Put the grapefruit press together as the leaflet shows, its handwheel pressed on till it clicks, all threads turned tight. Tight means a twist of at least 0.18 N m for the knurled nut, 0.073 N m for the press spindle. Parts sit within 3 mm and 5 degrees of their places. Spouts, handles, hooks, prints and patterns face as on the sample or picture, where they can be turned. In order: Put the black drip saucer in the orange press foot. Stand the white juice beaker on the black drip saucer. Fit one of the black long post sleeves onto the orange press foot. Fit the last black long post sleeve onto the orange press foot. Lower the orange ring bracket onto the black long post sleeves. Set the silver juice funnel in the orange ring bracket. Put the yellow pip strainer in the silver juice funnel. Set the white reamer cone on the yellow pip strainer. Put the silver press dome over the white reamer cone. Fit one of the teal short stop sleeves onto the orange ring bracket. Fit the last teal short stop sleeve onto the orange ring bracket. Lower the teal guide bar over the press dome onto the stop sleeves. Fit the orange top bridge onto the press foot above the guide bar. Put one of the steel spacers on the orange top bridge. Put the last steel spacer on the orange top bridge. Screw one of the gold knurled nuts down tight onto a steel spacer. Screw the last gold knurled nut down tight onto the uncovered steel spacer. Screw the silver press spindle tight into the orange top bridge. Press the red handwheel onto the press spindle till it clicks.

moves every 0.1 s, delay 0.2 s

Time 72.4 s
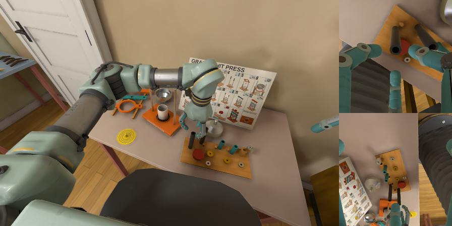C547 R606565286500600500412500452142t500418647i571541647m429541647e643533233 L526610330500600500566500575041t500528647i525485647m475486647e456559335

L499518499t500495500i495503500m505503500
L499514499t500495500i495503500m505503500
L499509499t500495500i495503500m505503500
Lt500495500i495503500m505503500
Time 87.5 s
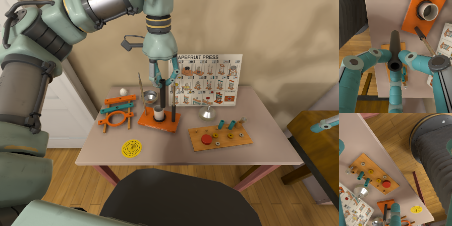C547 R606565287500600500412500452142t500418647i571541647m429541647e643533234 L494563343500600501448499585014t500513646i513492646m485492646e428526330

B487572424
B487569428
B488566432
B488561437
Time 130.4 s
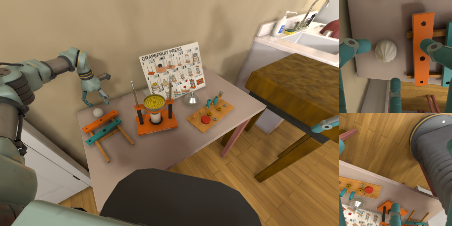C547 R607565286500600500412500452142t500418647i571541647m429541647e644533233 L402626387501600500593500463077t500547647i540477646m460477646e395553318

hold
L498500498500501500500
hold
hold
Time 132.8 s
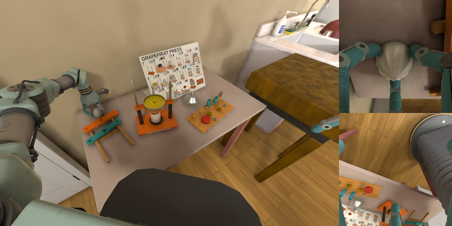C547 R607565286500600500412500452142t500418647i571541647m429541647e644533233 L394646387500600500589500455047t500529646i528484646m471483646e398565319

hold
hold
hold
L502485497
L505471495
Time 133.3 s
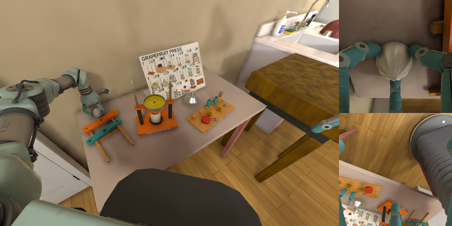C547 R607565286500600500412500452142t500418647i571541647m429541647e644533233 L395646387500600500589500455047t500529646i528484646m471483646e398565319

L516457488501499500500
L529452480501498500500
L541449472500497500500e475474480
Re500499501 L549448467500497500500e481475484
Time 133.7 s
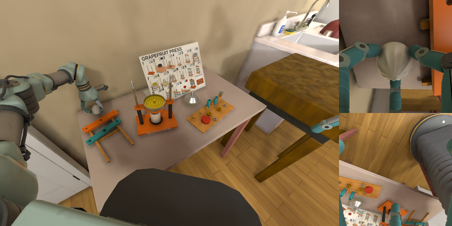C547 R607565286500600500412500452142t500418647i571541647m429541647e644533233 L397637385500600501589500455047t500529646i528484646m471483646e394560317

L553447465499497500500
L554446465500497500500
L554447464499497499500
L554447464500497499500
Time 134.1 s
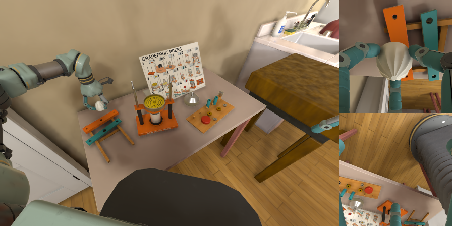C547 R607565286500600500412500452142t500418647i571541647m429541647e644533233 L413620374500600501591501459047t500529646i528484646m471483646e386551310

L555449463499497499500
L557453462499497500500
L560460460499496500500
L563469458499495500500
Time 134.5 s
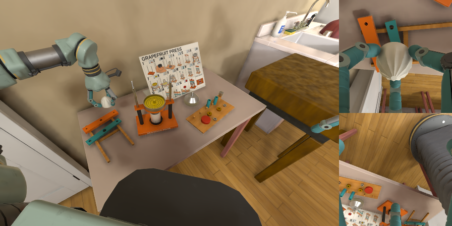C547 R607565286500600500412500452142t500418647i571541647m429541647e644533233 L429605364500600501592500461047t500529646i528484646m471483646e384543308

L565480456499494499500
L567489455500494499500i486507495m514508495
L570496463500493499500
L571499477500491499500
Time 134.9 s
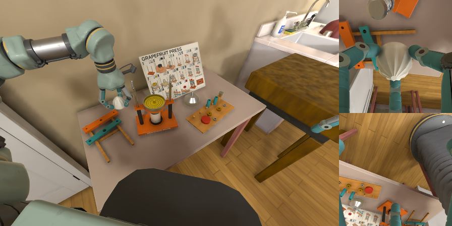C547 R607565287500600500412500452142t500418647i571541647m429541647e644533233 L453593349500600501595500467047t500529646i528484646m471483646e390538313

L562500508499490499500
L548498539499489499500
L532497562500490499500
L520497570500491499500
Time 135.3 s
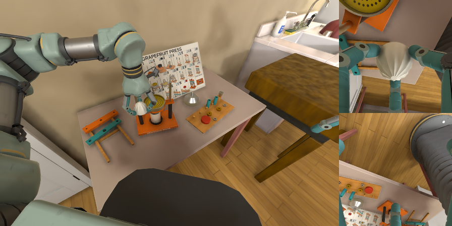C547 R607565287500600500412500452142t500418647i571541647m429541647e643533233 L473593342500600501597500475047t500529646i528484646m471483646e405537323

L511503559501493500500
L505510542501495500500
L501511522
hold
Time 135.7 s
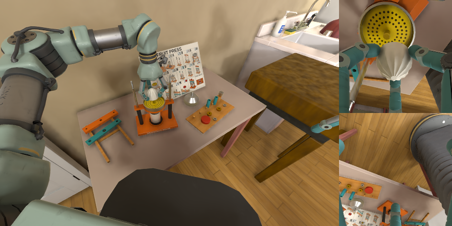C547 R607565286500600500412500452142t500418647i571541647m429541647e643533233 L483593365500600500599500487047t500529646i528484646m471483646e420536329

hold
hold
hold
hold
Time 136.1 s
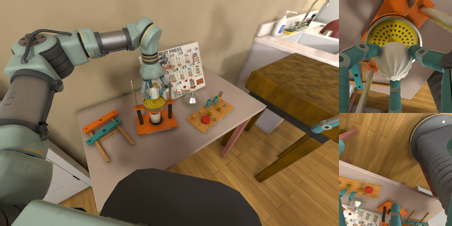C547 R607565286500600500412500452142t500418647i571541647m429541647e643533233 L483596369500600501599500488047t500529646i528484646m471483646e423538331

hold
hold
L498499500
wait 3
L498506499
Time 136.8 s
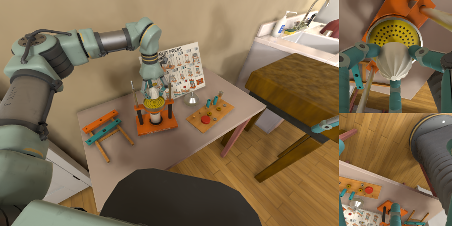C547 R607565286500600500412500452142t500418647i571541647m429541647e643533233 L483596369500600501599500488047t500529646i528484646m471483646e423538331

L498513499t500490497i485506495
L498517499
L498516499
L499515499
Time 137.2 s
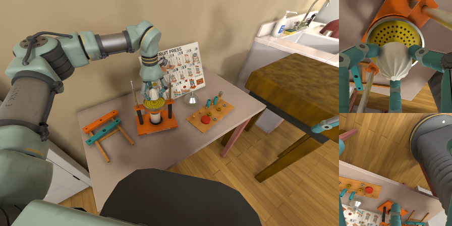C547 R607565286500600500412500452142t500418647i571541647m429541647e643533233 L483598369500600501599500488047t500529646i528484646m471483646e423539331

L499515499
L499514499
L499513499
L499508499
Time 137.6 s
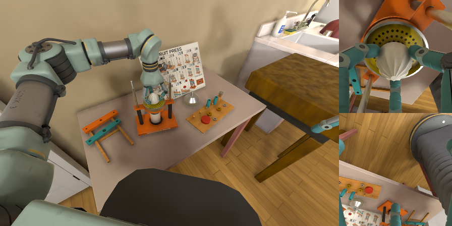C547 R607565286500600500412500452142t500418647i571541647m429541647e643533233 L483604369500600501599500488047t500529646i528483646m471483646e423543331

L499504499
hold
hold
Lt500493498i489506497m511506497
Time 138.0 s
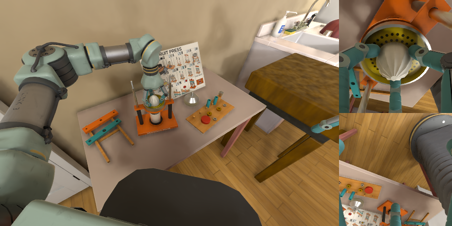C547 R607565286500600500412500452142t500418647i571541647m429541647e643533233 L483607369500600501599500488047t500529646i528483646m471483646e423545331

Lt500498499i496502499m504502499
Lt500501500i501500500m499500500
Lt500502500i502499500m498499500
Lt500503500i502498500m497498500
Lt500504500i503498500m497498500
Lt500509500i506496500m494497500
Lt500508500i505498500m497498500
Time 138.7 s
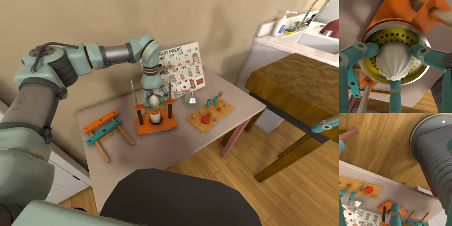C547 R607565286500600500412500452142t500418647i571541647m429541647e643533233 L483607369500600501599500488053t500532647i530482646m468481647e423545331

Lm498499500
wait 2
Lt500501500
L499498499t500502500
L499493499
L499486499
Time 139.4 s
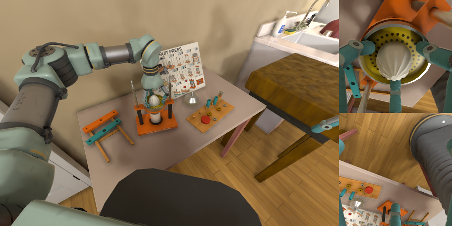C547 R607565286500600500412500452142t500418647i571541647m429541647e643533233 L483607369500600501599500488065t500540647i535480646m465479646e423545331

L499478499
L499471499
L499463499t500499500
L499458499
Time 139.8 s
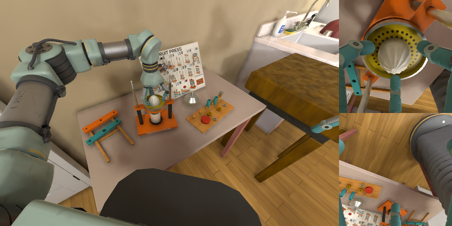C547 R607565286500600500412500452142t500418647i571541647m429541647e643533233 L483603369500600501599500488066t500542647i535480646m465479646e423543331

L499460499
L499468499
L499481499
hold
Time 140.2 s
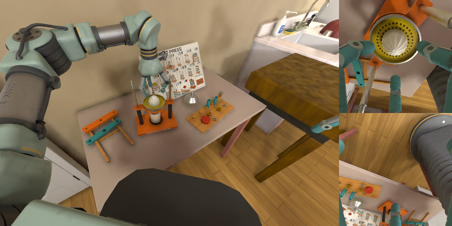C547 R607565286500600500412500452142t500418647i571541647m429541647e643533233 L483590369500600501599500488066t500541647i535480646m465479646e423535330

L499497499
hold
hold
L507501490t500492500i493504500m507504500
L517503480t500488500i490506500m510506500
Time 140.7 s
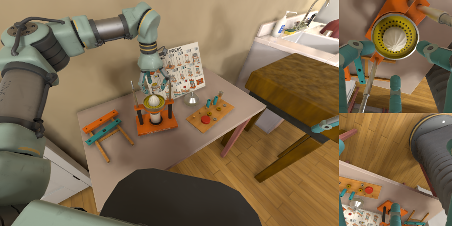C547 R607565286500600500412500452142t500418647i571541647m429541647e643533233 L483587369500600501599500488066t500541647i535480646m465479646e424532330

L533508467t500491500i493504500m507504500
L546511461t500496499i495503499m505503499e527512509
L558515461499499500500t500497500i498501500m502502500e540516511
L564519468t500497499i497502499m503502499e553519512
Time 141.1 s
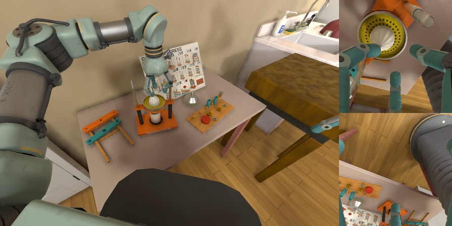C547 R607565286500600500412500452142t500418647i571541647m429541647e643533233 L488588365500600501599500488047t500531647i528484647m472484647e426533330

L563528486t500494499i492504498m508504498
L557535505t500499500i499501500m501501500
L542540525t500496499i495503499m505503499
L527540537t500502501i503499501m497499501
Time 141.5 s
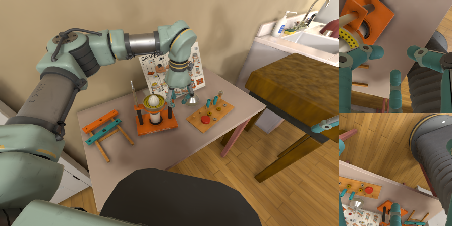C547 R607565286500600500412500452142t500418647i571541647m429541647e643533233 L511596354500600500599500489035t500526645i522487645m478487645e440538334

L513533536
L506524528501499499500
L502512516i501499501
hold
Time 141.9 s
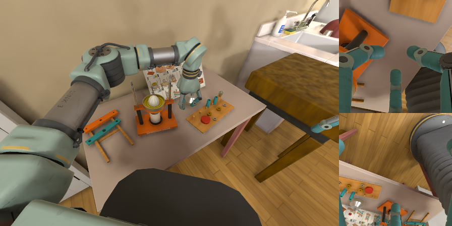C547 R606565286500600500412500452142t500418647i571541647m429541647e643533233 L521609365500600499599500489038t500527646i524487646m476487646e456546335

hold
hold
L498499499500500500500
hold
hold
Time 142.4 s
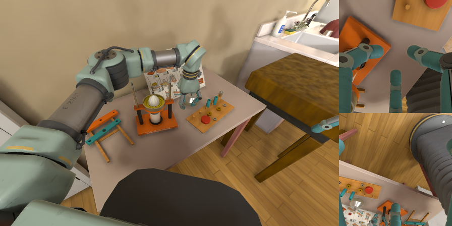C547 R606565286500600500412500452142t500418647i571541647m429541647e643533233 L521611368500600500600500490039t500528646i524486647m476487646e458549335

B501498502
B505492508
B510482517
B517472526
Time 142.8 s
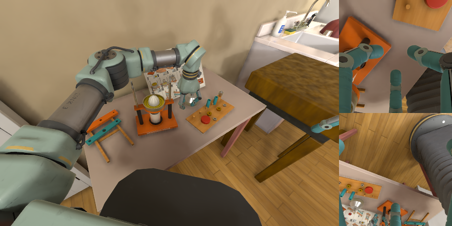C547 R607565286500600500412500452142t500418647i571541647m429541647e643533233 L521611368500600500600500490039t500528646i524486647m476487646e459549335

B522463535
B527455542
B531448548
B535444552
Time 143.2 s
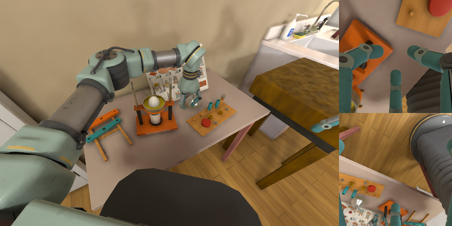C547 R607564287500600500412500452142t500418647i571541647m429541647e644533234 L522611369501600500600499490039t500528646i524486647m476487646e460549335

B537441556
B538440558
B538440558
B537441557
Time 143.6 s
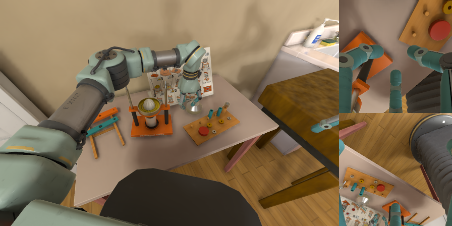C547 R607565287500600500412500452142t500418647i571541647m429541647e646533238 L521611368500600500600500490039t500528646i524486647m476487646e460549336

B535444554
B532448549
B528455542
B523462536
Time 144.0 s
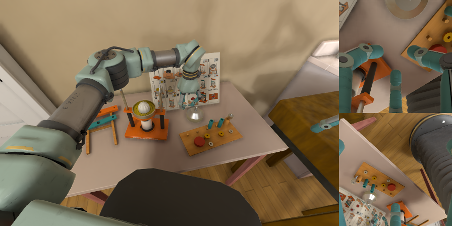C547 R606565286500600500412500452142t500418647i571541647m429541647e642533233 L521612368500600500600500490039t500528646i524486647m476487646e458549335

B517471528
B511480519
B506490509
hold
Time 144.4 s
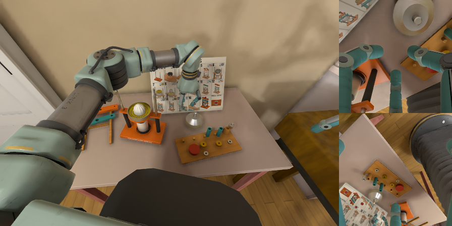C547 R606565286500600500412500452142t500418647i571541647m429541647e643532234 L520612368500600500600500490039t500528646i524486647m476487646e457548334

hold
hold
hold
hold
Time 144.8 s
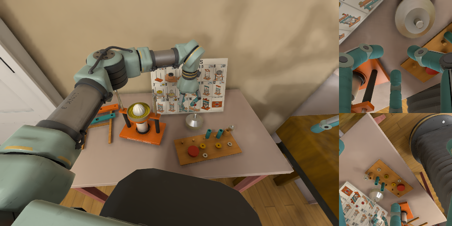C547 R606564286500600500412500452142t500418647i571541647m429541647e643532233 L521611368500600500600500490039t500528646i524486647m476487646e457548335

L509505499
L517510499
L528517499
L534521499500499500500
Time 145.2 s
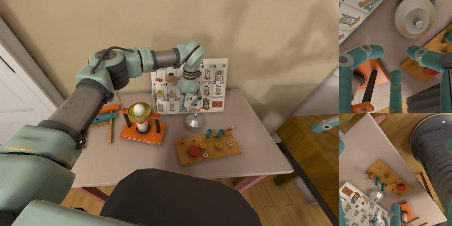C547 R607565286500600500412500452142t500418647i571541647m429541647e643533233 L521611368500600500600500490039t500528646i524486647m476487646e459549335

L532519499
L525515499
L513508499501500500500
hold
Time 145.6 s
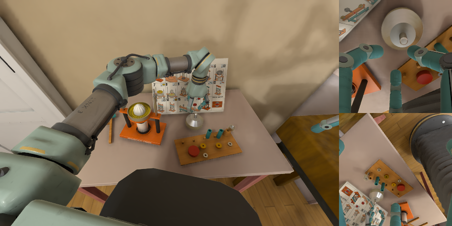C547 R606565286500600500412500452142t500418647i571541647m429541647e643533233 L532618368500600499600500491039t500528646i524486647m476487646e471553332

hold
hold
L499498499
hold
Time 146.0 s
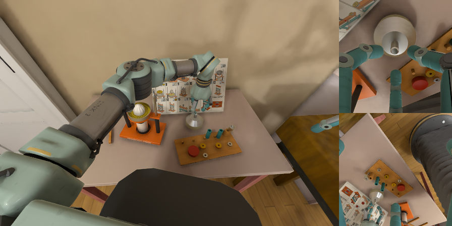C547 R606565286500600500412500452142t500418647i571541647m429541647e643533233 L536621368500600500600500491039t500528646i524486647m476487646e475555331

hold
L498505499t500495500i495503500m503501501
L498512498
R498498499 L497520498t500495500i495503500m504502500
